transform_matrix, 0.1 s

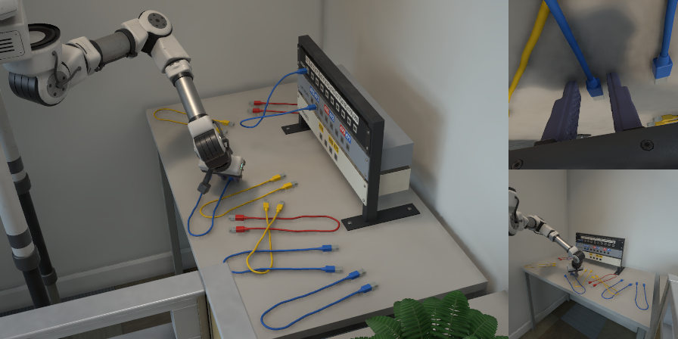R 667 9 16, 33 47 -82, -81 59 1, 28. Base. Camera 298 -1448 1111, 23 78 -58, 95 -31 -4
matrix: -0.483 -0.811 0.331 0.667 -0.664 0.585 0.466 0.009 -0.572 0.005 -0.820 0.016; gripper: 0.028
base: 0.000 0.000 0.000

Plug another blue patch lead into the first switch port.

matrix: -0.486 -0.811 0.327 0.667 -0.664 0.585 0.466 0.009 -0.569 0.009 -0.822 0.015; gripper: 0.002
